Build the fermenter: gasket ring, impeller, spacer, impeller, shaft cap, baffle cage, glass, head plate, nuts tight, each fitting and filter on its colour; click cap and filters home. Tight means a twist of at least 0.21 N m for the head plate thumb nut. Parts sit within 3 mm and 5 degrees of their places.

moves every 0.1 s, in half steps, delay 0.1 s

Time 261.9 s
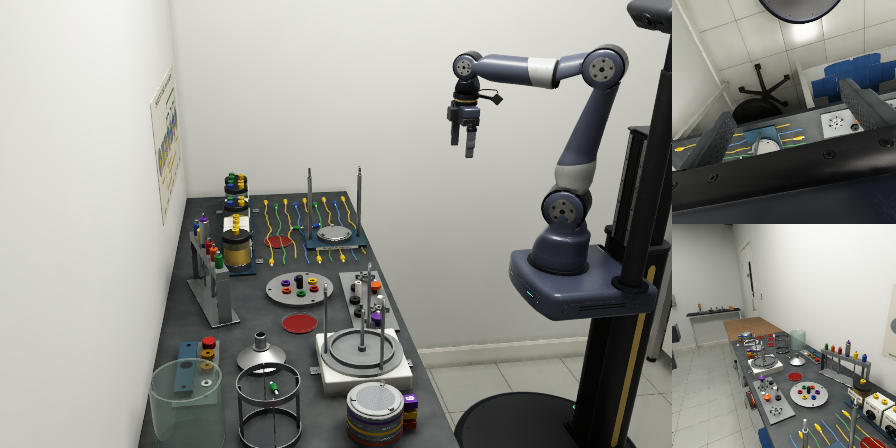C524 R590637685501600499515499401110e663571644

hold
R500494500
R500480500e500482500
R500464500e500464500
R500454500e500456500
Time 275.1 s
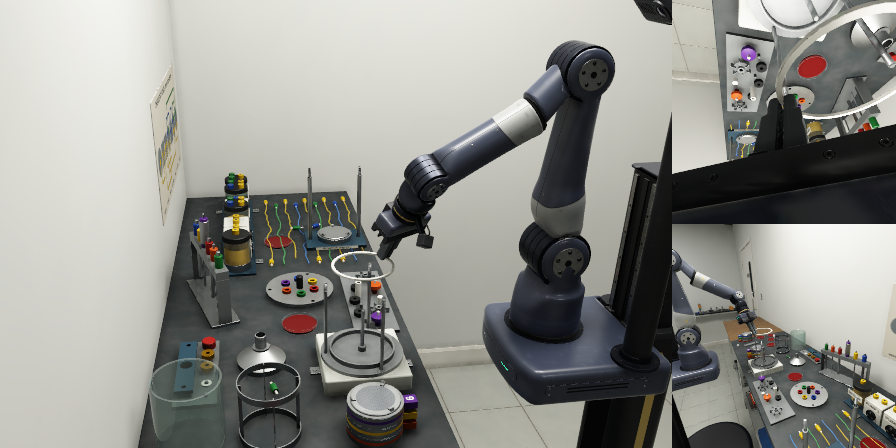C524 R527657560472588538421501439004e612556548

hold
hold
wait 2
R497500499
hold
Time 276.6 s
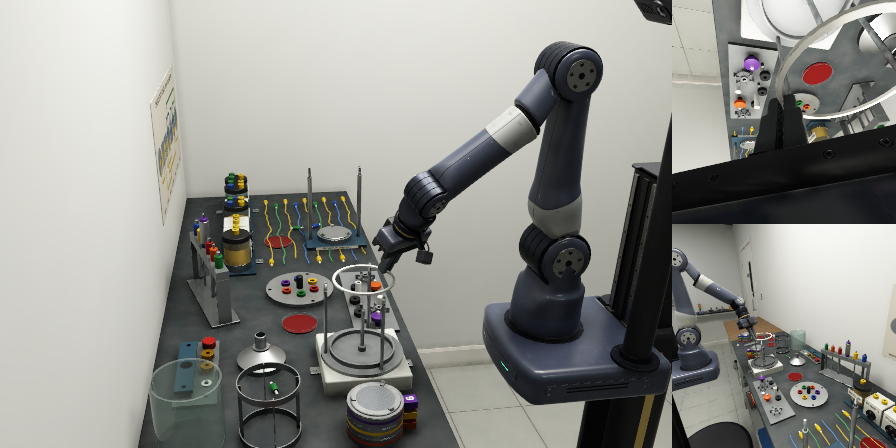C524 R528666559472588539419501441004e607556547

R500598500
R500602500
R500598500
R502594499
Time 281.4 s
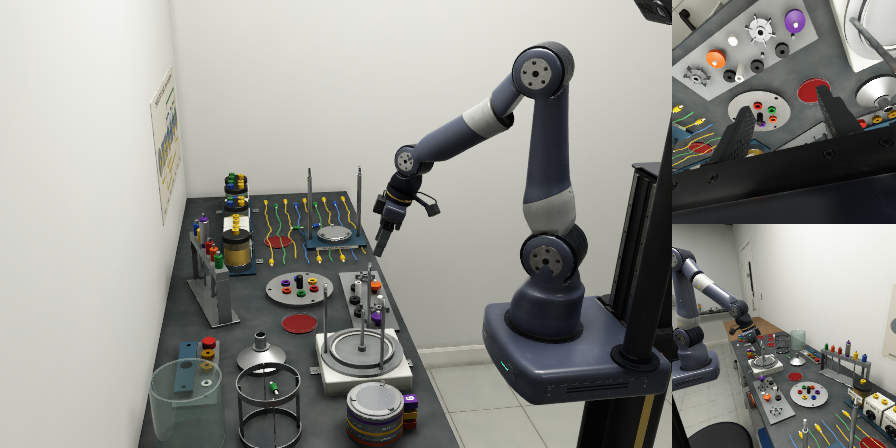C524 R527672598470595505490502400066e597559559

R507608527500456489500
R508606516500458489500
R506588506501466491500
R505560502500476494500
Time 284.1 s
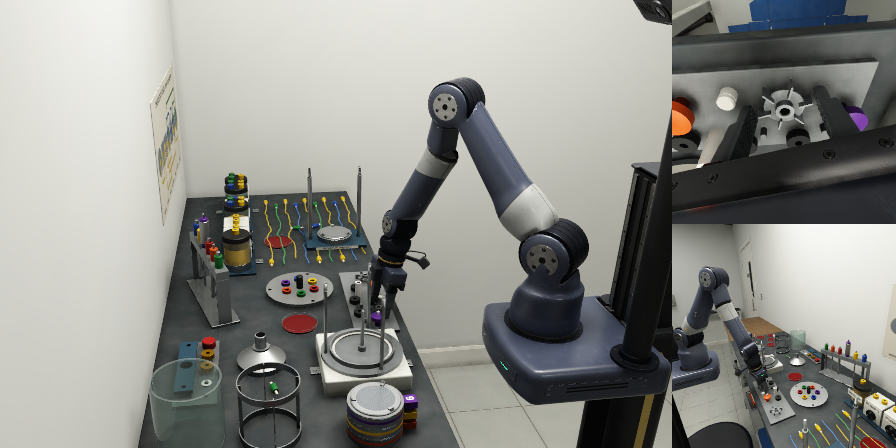C524 R530717603481598492535500406059e565580587

R500498500500500500496
R500498500500500500496
R500500500500500500496
R502500499500500500496
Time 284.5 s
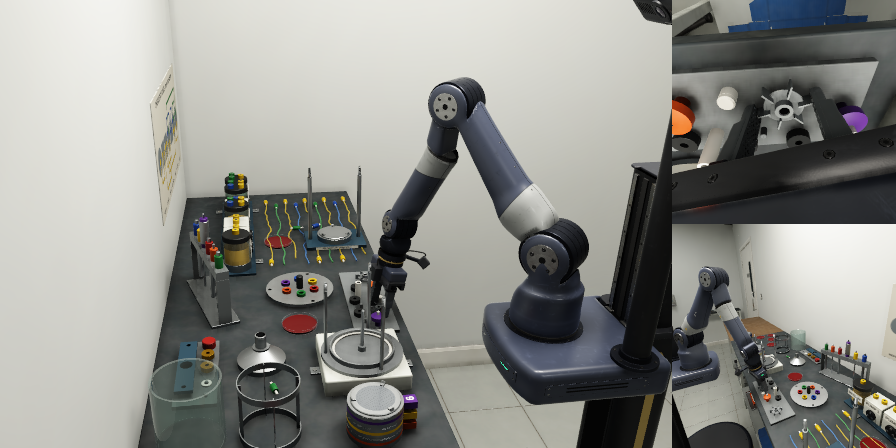C524 R530717603481598492535500406053e565580587

hold
R502500499500500500496
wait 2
R502484499
R501466497
R499436498500502500500
R501412497500504500500
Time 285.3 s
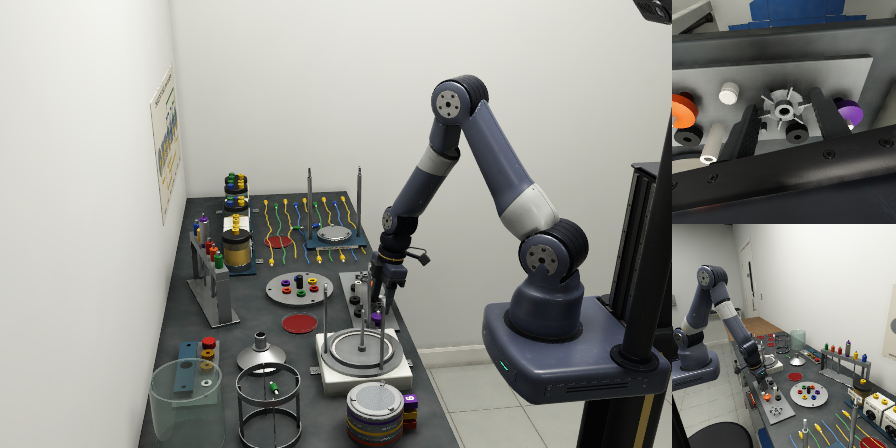C524 R530713603481598492535500406053e567578585

R499396492500504500500
R498392482500506500500
R494394472500508500500
R493396462500508500500
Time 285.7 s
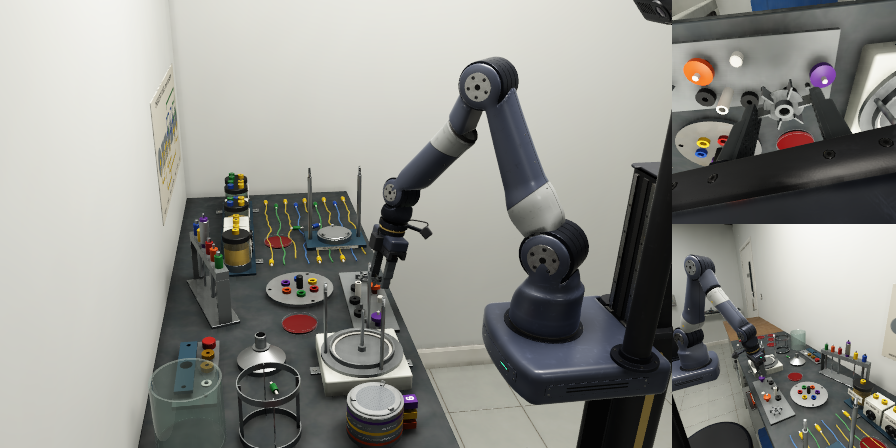C524 R529692601481598493532500405053e580566574

R489402451499506498500
R488410441499506498500
R484418431500506500500
R481426422498506501500
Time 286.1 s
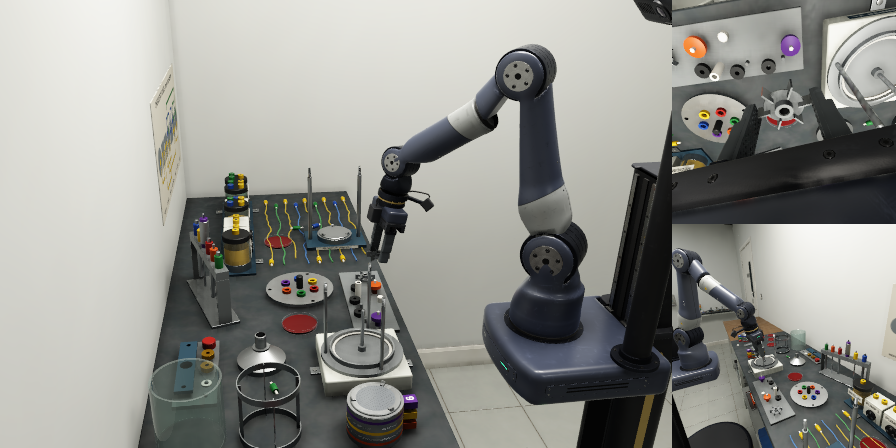C524 R527671591481598495527500404053e594559560

R480440412498508501500
R478456406498508501500
R477474400497506499500
R475496399497506499500
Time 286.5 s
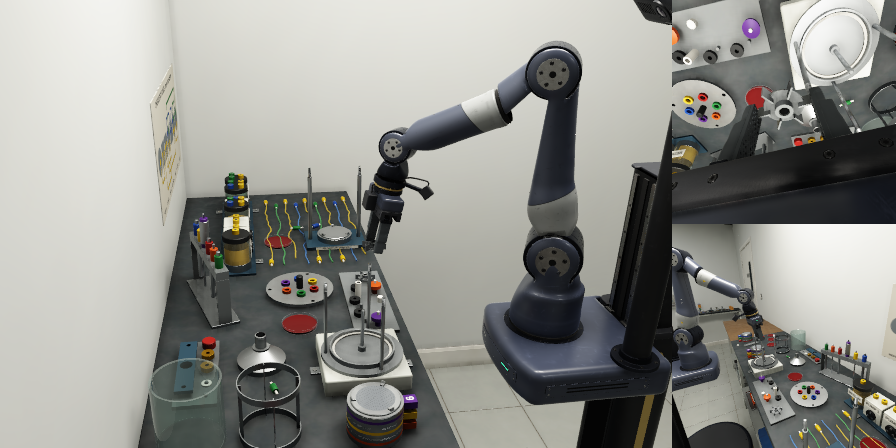C524 R523658573481598496521500402053e603557551

R478530406498508501500
R480560418498508501500
R485582444498506501500
R491590467498506501500
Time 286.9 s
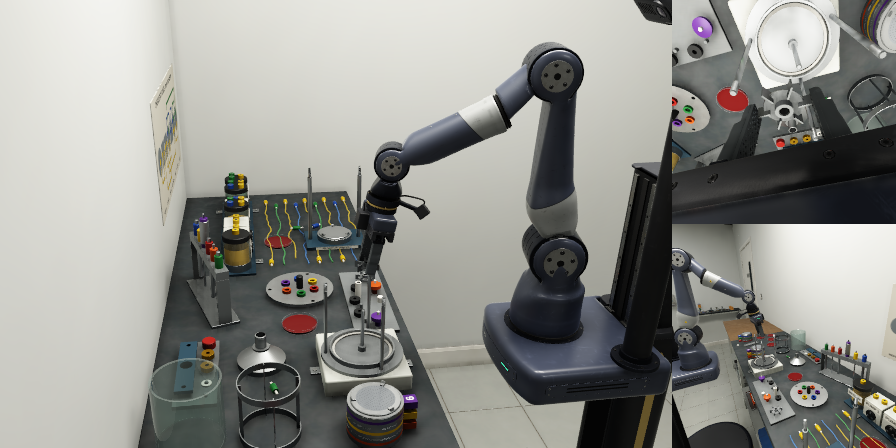C524 R518663552481598497516500401053e599557549

R498576488
R501552497
R501526502500500500500
R501508502
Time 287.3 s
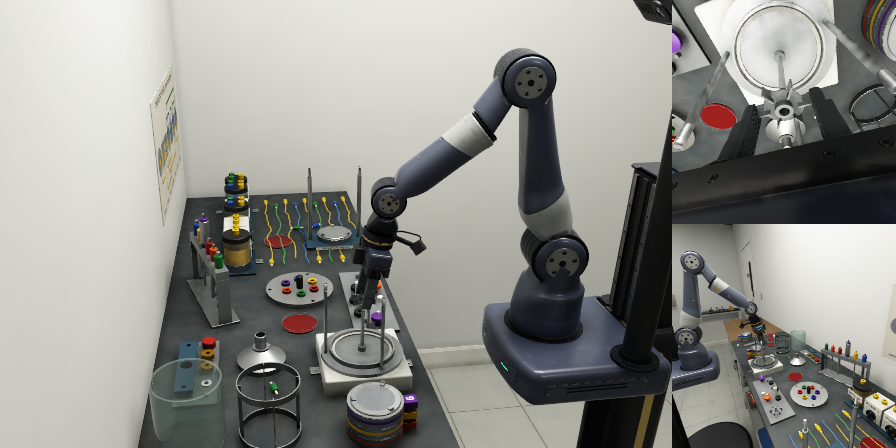C524 R516678548481598497513499401053e587560548

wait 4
R501500502
hold
hold
R501498502
hold
R500500500
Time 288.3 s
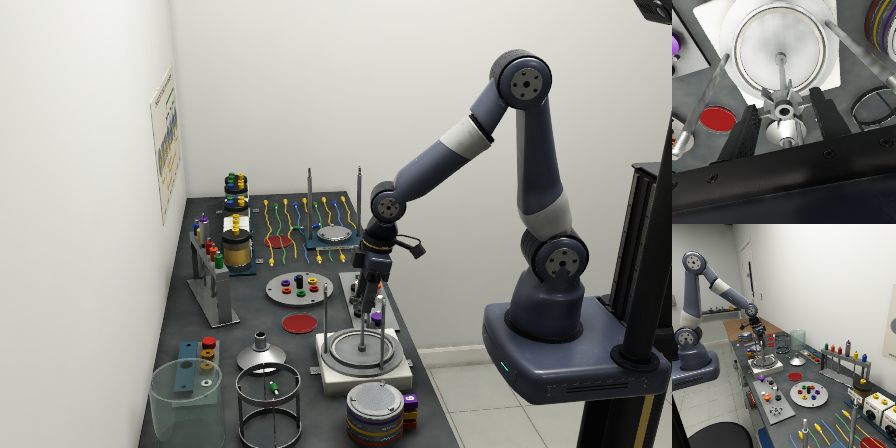C524 R516680548481598497513500401053e586560548

R500510500
R501518497
R501524497
R500530500
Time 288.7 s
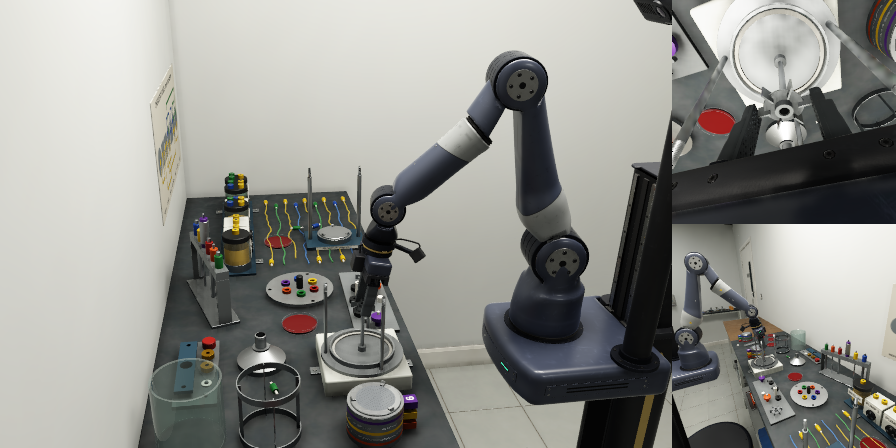C524 R516682548481598497513500401053e584561548

R501548502
R503564501
R503574501
R500570500
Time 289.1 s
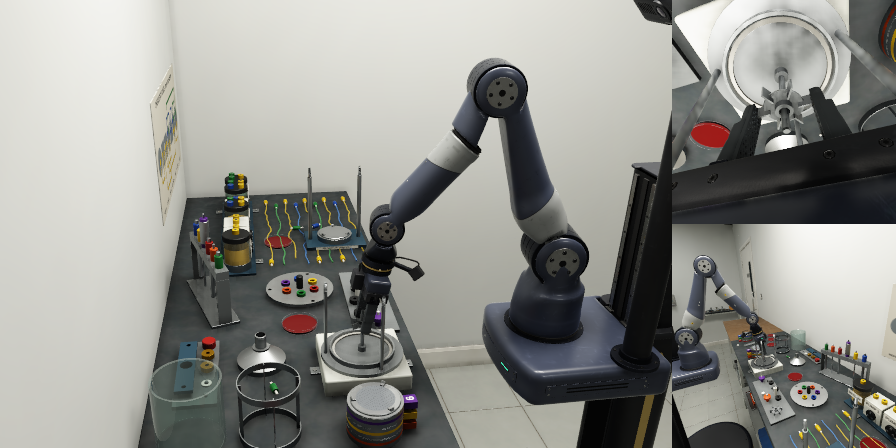C524 R516694548481598497513499401053e576564548

R500550500501500502500
R503528501
R503512501
hold
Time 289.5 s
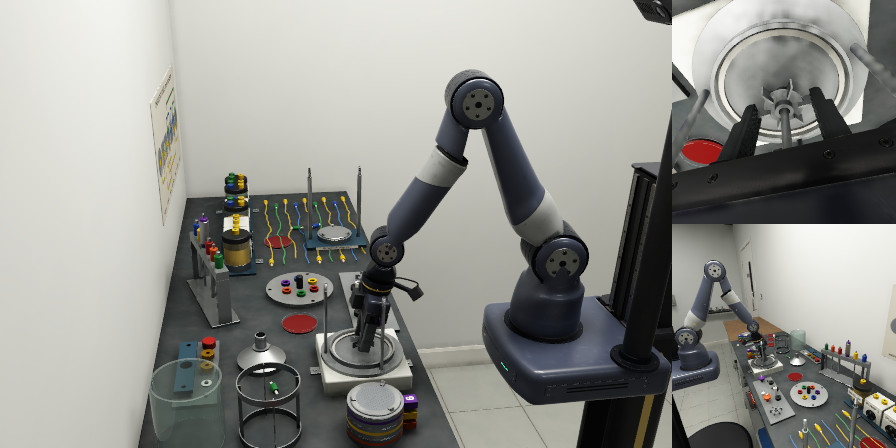C524 R517704548481598497513500401053e566570548

hold
R500498500500500500511
hold
hold
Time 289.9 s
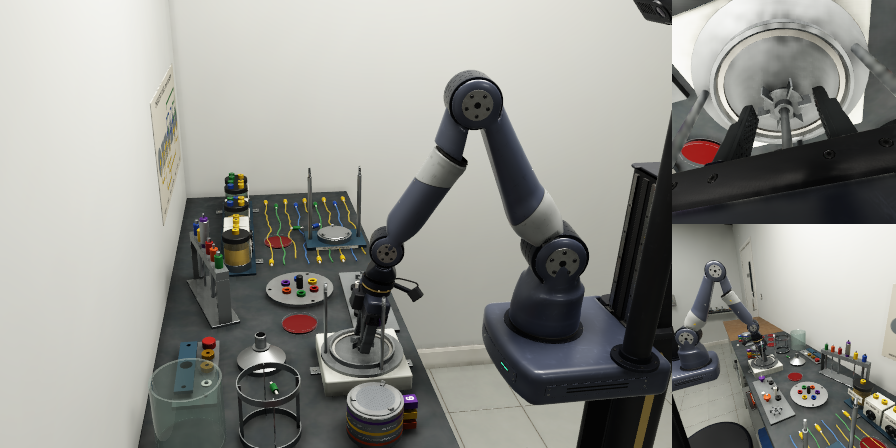C524 R516704548481598497513500401064e565570548

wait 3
R503482501
R503460501
R501432502
R501410502
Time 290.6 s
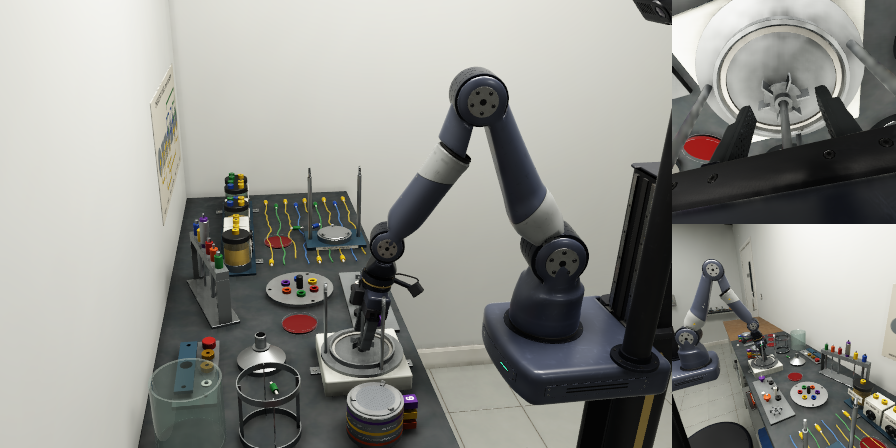C524 R516700548481598497513500401064e569568548

R503396501
R503394501500500500496
R501396508499500498500
R501400521501500496496
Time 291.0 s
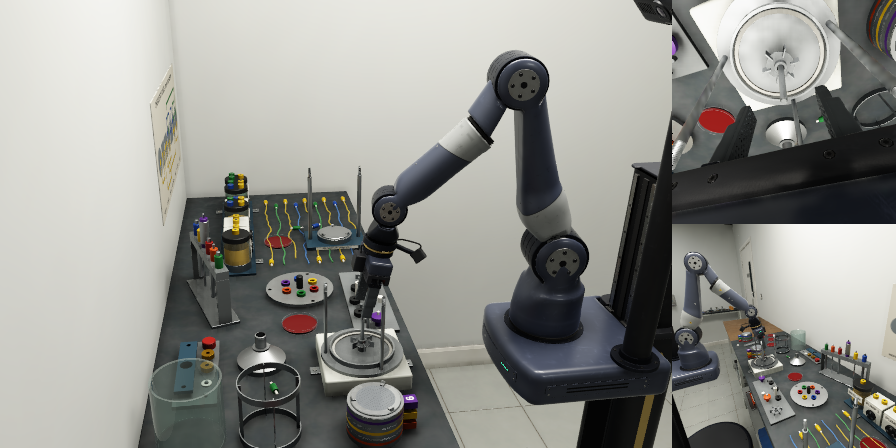C524 R516679548480598497513500401062e587560548

R501414546500500494496
R502432571500500494496
R500458591502500493496
R500480602502498495496
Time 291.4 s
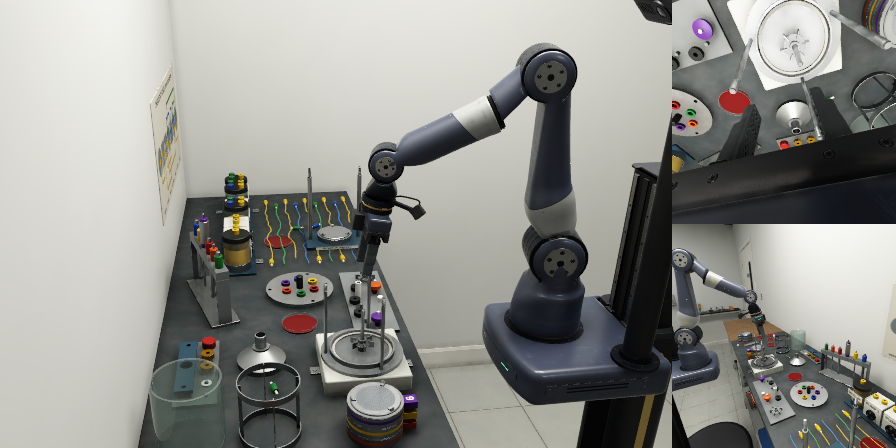C524 R517660557484599497513499401054e598558550

R501500606502498495496
R501514606502500493496
R500526602502500493496
R499536600502500495496
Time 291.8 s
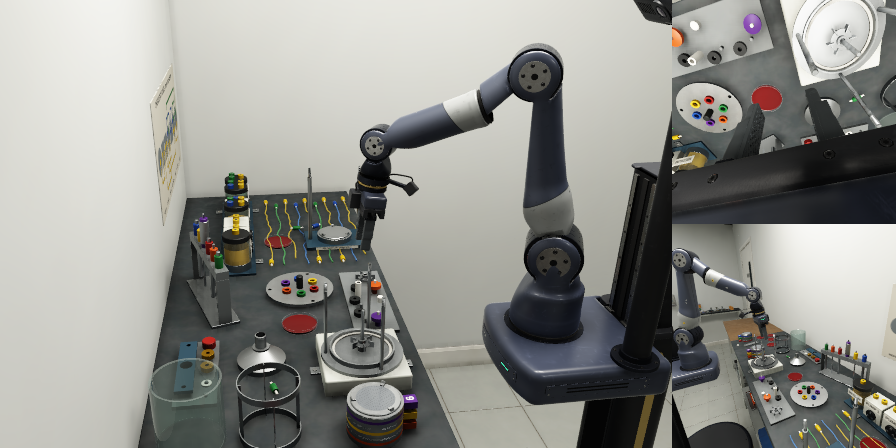C524 R517659579488599498514499401046e594559555

R500544597502500495496
R501550593502500495496
R501560589502500495496
R502566584502500495496
